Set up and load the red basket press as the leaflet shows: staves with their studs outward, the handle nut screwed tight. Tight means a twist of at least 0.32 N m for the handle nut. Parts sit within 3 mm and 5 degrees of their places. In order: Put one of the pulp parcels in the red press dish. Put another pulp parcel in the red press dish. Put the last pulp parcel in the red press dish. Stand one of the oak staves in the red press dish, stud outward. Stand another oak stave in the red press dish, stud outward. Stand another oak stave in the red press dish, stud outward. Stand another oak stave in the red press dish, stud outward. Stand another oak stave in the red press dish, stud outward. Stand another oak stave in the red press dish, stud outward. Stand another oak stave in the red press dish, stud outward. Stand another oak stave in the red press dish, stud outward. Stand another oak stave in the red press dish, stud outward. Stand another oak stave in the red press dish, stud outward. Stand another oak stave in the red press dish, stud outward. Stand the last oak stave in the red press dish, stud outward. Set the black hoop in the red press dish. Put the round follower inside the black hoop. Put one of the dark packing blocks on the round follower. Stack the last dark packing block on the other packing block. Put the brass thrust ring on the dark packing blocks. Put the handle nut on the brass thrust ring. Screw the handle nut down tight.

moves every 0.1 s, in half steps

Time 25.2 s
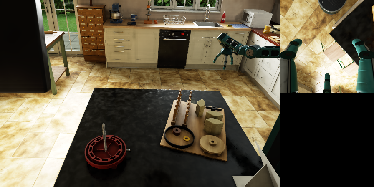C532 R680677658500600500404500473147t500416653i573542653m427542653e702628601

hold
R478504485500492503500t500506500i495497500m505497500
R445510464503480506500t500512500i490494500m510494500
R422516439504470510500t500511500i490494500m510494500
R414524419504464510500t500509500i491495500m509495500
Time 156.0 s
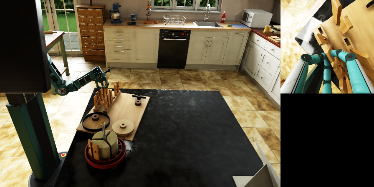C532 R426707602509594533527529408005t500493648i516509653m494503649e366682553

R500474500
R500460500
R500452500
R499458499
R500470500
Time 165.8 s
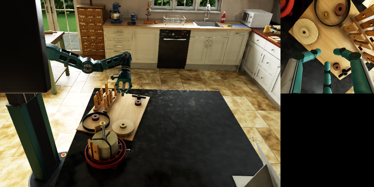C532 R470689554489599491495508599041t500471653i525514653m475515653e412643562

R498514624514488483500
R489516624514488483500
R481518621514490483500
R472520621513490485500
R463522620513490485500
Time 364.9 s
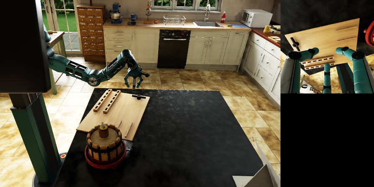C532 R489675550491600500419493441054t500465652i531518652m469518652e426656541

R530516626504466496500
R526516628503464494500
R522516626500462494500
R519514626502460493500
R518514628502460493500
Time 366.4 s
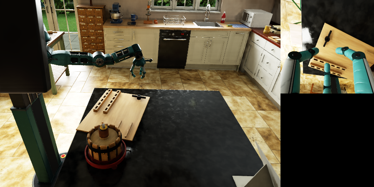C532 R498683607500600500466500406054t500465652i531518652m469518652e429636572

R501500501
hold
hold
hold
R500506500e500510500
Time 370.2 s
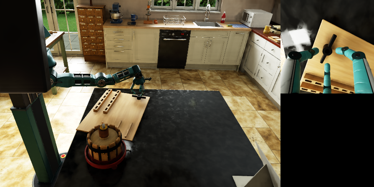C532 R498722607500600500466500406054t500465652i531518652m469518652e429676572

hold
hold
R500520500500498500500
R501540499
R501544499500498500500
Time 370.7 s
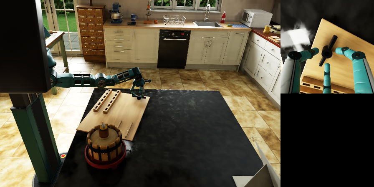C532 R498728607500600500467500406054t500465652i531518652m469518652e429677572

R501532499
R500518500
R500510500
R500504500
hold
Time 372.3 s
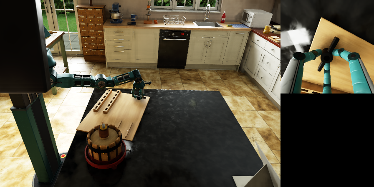C532 R498731607500600500467500406035t500474653i522512652m477513653e429679572

Ri496498500m505497500
Ri496498500
Ri501500500m505497500
Rm506497500
Rt500512495i485492492m514492492
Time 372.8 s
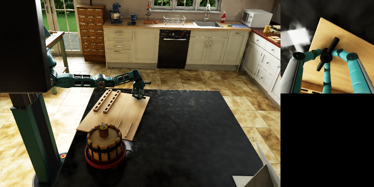C532 R498731607500600500467500406031t500473653i520511653m481511654e429679572

Rt500520491i476486486m523487485
Rt500518493i479488489m519489488
Rt500519492i477487487m522487486
Rt500522490i474485484m526485483
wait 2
R500496500
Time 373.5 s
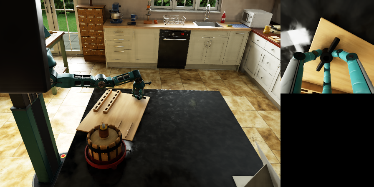C532 R498732607500600500467500406026t500475652i518510652m483510652e429679572

R500490500e500488500
R500480500e500478500
R500468500t500523489i473484482m527484481e500468500
R499458499i473484482m527484481e500462500
R499448499t500526487i470482479m530482478e500454500
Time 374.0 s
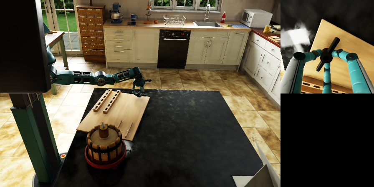C532 R498724607500600500467500406026t500475652i518510652m483510652e429673572

R500442500t500529484i467480475m533480474e500450500
R500444500t500530483i465479473m534479472e501452501
R499452501i465479473m534479472e500458500
R497454500t500529484i466479474e500458500
R499454499e500454500
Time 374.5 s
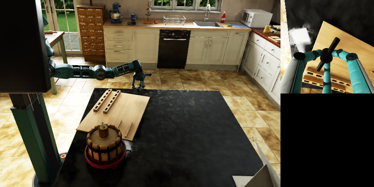C532 R498711607500600500467500406026t500476652i517510652m483510652e429661572

R500454500e500452500
R500454500e500454500
R499452499e500456500
R499450499e500454500
R500452500e500452500
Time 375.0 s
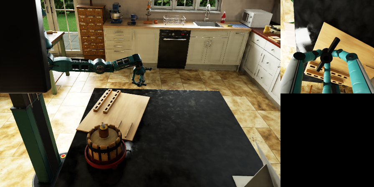C532 R498699607500600500467500406026t500476652i517510652m483510652e429649572

R500456500e500456500
R500460500e500460500
R499462499e500462500
R499454499e500458500
R499452499i466479473m534479472e500454500
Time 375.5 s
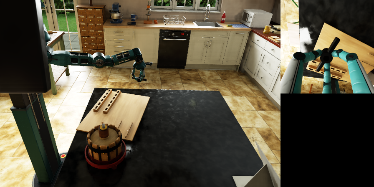C532 R498688607500600500467500406026t500476652i517510652m483510652e429638572

R499450501i466479474m534479472e500452500
R499454501i466479474m534479472e500454500
R500454500i466479474m534479472e500456500
R499458499i466479474m534479472e500460500
R499458499i466479474m534479472e500458500
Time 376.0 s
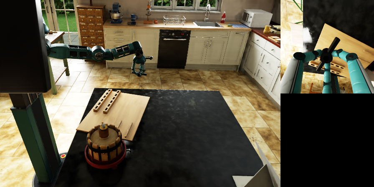C532 R498677607500600500467500406026t500476652i517510652m483510652e429626572

R499462499i466479474m534479472e500456500
R500468500i466479474m534479472e500460500
R500478500i466479474m534479472e499474499
Ri466479474m534478472
Ri466479474m534478472
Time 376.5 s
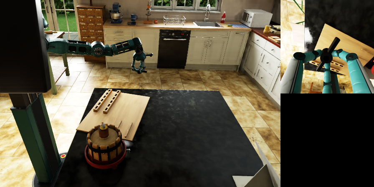C532 R498672607500600500467500406026t500476652i517510652m483510652e429618572

Ri466479474m534478472
Ri466479474m534478472
Ri466479474m534478472
R497496497i466479474m534478472
R492498483499504499500i466479474m534478472
R482500461497508497500i466479474m534478472
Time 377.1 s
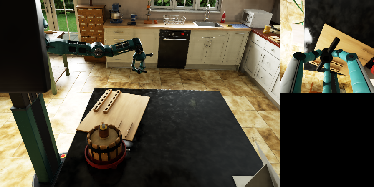C532 R498671606501600500466500406026t500476652i517510652m483510652e428622571

R477502447496512499500i466479474m534478472
R477502442496512499500i466479474m534478472
R473502420496516499500i466479474m534478472
R464502393497522497500i466479474m534478472
R461500376499526496500i466479474m534478472
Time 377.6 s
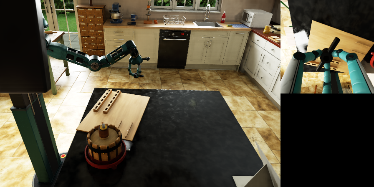C532 R491672587503600496453498412026t500476652i517510652m483510652e422643562

R458496371500526497500i466479474m534478472
R460494372503524500500i466479474m534478472
R463492372503524500500i466479474m534478472
R464492373504522499500i466479474m534478472
R463490372506522500500i466479474m533478472
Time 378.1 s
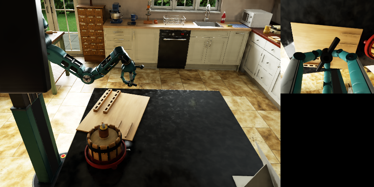C532 R481671553505600498435502424026t500476652i517510652m483510652e414655544

R464490371506520500500i466479474m533478472
R467490371504520499500i466479474m533478472
R468492372503520500500i466479474m533478472
R468492372501520501500i466479474m533478472
R470494371501518501500i466479474m533478472
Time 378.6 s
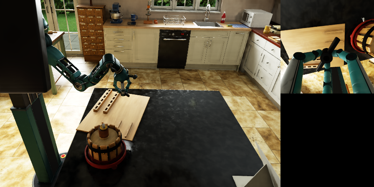C532 R472670519506600502422505438026t500476652i517510652m483510652e409657525

R470496374501518501500i466478474m533478472
R468496372500520503500i466478474m533478472
R468496372499520501500i466478474m533478472
R466498372497520503500i466478474m533477472
R463500375497520503500i466478474m533477472
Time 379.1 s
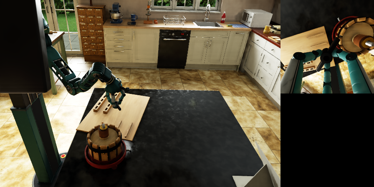C532 R464669489504600502413505451026t500476652i517510652m483510652e403653508

R460500378499518504500i466478474m533477472
R458500379499518504500i466478474m533477472
R461500399499516504500i466478473m533477472
R467500426497512503500i466478473m533477472
R480498456499508501500i466478473m533477472
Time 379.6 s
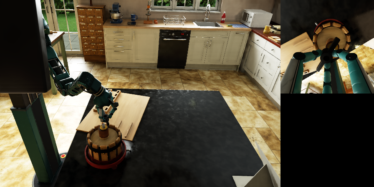C532 R453670457500600500406500466026t500476652i517510652m483510652e398645494

R489496477i466478474m533477472
R494496491i466478474m533477472
Ri466478473m533477472
Ri466478473m533477472
Ri466478473m533477472
Ri466478474m533477472
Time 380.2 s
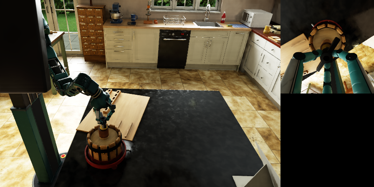C532 R451670454500600500405500467026t500476652i517510652m483510652e397644492

Ri466478474m533477472
Ri466478473m533477472
Ri466478473m533477472
Ri466478473m533477472
Ri466478474m533477472
R499500501i467478474m533477472
R497504500499500501500i467478473m533477472
R496508501i466478473m533477472
R497508503i467478474m533477472
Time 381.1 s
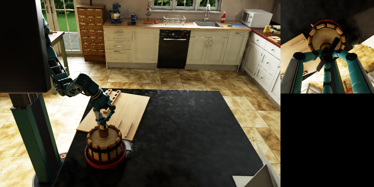C532 R451671454499600500405499467026t500476652i517510652m483510652e396645493

R499508501i467478474m533477472
R500508500i467478474m533477472
R500510500i467478474m533477472
Ri467478474m533477472
Ri467478474m533476472
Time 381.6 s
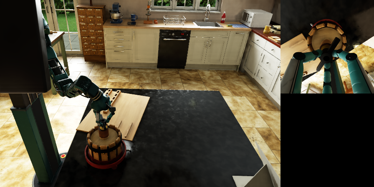C532 R451674454500600500405499467026t500476652i517510652m483510652e396646493

Ri467478474m533476472
Ri467478474m533476472
R500500500500504500500i467478474m533476472
R500500500500518500500i467478474m533476472
R499500501500534500500i467478474m533476472
R499500501500550500500i467478474m533476472
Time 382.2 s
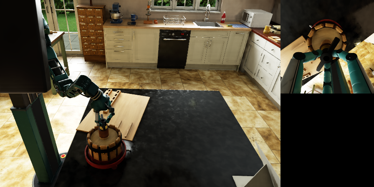C532 R451674454500600499402500479026t500476652i517510652m483510652e396648494

R499500501500560500500i467478474m533476472
R499500501500566500500i467478474m533476472
R499500501500568500500i467478474m533476472
R499500501500566500500i467478474m533476472
R499500501500560500500i467478474m533476472
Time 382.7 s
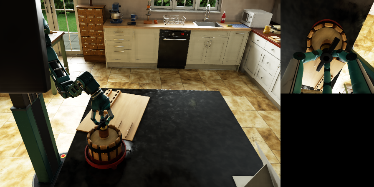C532 R451674455500600500407500537026t500476652i517510652m483510652e396653500

R499500501500536500500i467478474m533476472
Ri467478474m533476472
Ri467478474m533476472
R499500499i467478474m533476472
Ri467478474m533476472
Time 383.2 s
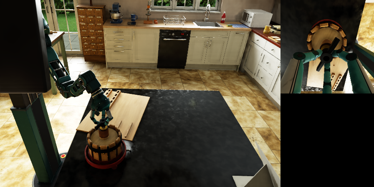C532 R451674455500600500414500551026t500476652i517510652m483510652e397654501

R499502499t500521490i476484484m525482482
R499502499500502500500t500506497i492495496m508494496
Rt500499500i501500500m499500500
R499502499501500501500t500499500
Rt500499500i501501500m499501500
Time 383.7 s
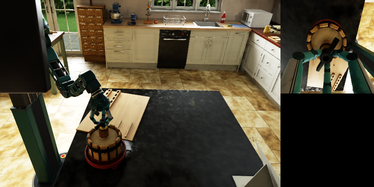C532 R451674455499600500414499552030t500473652i519511652m481511653e397654501

Rt500499500i502501500m499501500
Rt500497500i503502500m498501500
Rm498501499
hold
Rt500501500i503502500m496502500
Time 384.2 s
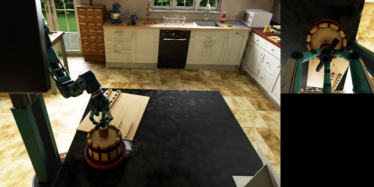C532 R451674455499600500414499552036t500470652i521512652m478512652e397654501

Ri503502500
hold
hold
hold
R501494501
R501482501
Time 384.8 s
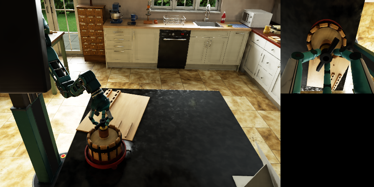C532 R451673455499600500414499551040t500471652i524514652m475514652e397654501

R500470500
R499470501
R499476501
R500486500
hold
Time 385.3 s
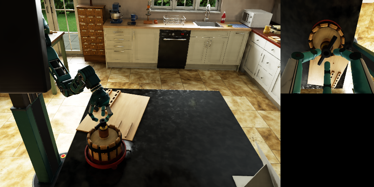C532 R451668455499600500414499551040t500471652i524514652m475514652e399651500

R500500500
hold
R497500503t500502500i498499500m503498500
R484500512500494500500t500504500i497498500m504498500
R473500524500490500500m504498500
R468500528499488499500t500504500i497498500m504498500
R467500529500488500500t500504500i497498500m504498500
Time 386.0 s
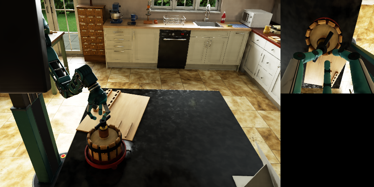C532 R446668459500600500411500546032t500476652i521512652m479512652e396655501

R467500529500486500500t500504500i497498500m504498500
R471502525500488500500t500504500i497498500m504498500
R484512515t500504500i497498500m504498500
R496522507501498501500t500504500i497498500m504497500
R507526507t500504500i496498500m504497500
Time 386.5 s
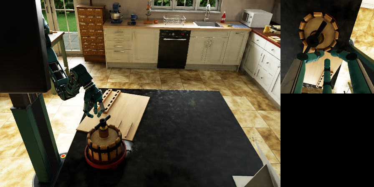C532 R440670464500600499408500539020t500482652i517510652m485509653e392660504

R520524514t500504500i496498500m504497500
R539514521t500504501m505497500
R555506522t500504501i496498501m505497500
R569500511t500504500i496498500m505497500
R575500491t500506500i496498500m505497500
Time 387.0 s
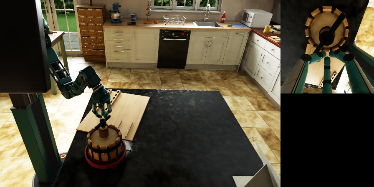C532 R451673468499600500408500539006t500489653i512507653m492505653e397658507

R574500459t500505500i495497500m505497500
R563500430t500505500i496497500
R534500409i495497500m503498499
R498502400i497499498m505497497
R455502410500500497500t500512494i488493492m515491490
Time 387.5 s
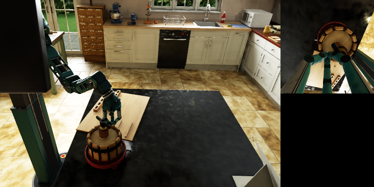C532 R464673453499600500408499539000t500492654i508504653m493504654e403643498

R423500432t500521487i477487482m526485480
R404502470t500531478i466480469m536479465
R402502508t500531477i466480467m537479463
R416502551
R441502580i467481468m536479464
